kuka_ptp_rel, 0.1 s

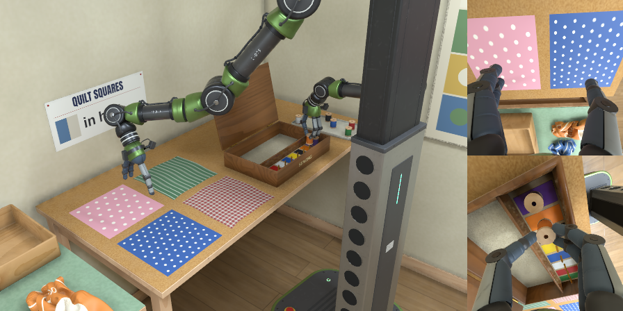R joints -3 -25 107 -7 -45 -162, 359 -206 98, -2 7 -100, -98 17 4, 22, tips 0 -20 145, 12 19 146, -12 18 147. L joints 41 33 51 -27 -114 -45, 442 594 168, 0 0 -100, -100 0 0, 126, tips 0 75 145, 12 -74 147, -12 -74 147. Torso joints 839. Base. Camera -760 1213 965, 66 -58 -48, -67 -74 -4

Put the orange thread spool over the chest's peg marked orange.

R: PTP_REL {A1 -0.17, A2 0.35, A3 -0.40, A4 -0.27, A5 -0.54, A6 0.17}
R: GRIP(7.3)
